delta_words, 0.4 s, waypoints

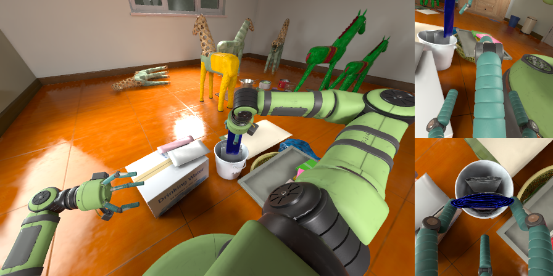R 120 357 469, 8 84 53, 92 -27 28, 73. L -217 400 243, 97 6 23, 21 -69 -69, 90. Head -43 39. Camera 703, 0 63 77, 100 0 0

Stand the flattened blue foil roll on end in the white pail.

R left 2 down 138 away 4 cw 1 close 4 L right 0 E500500
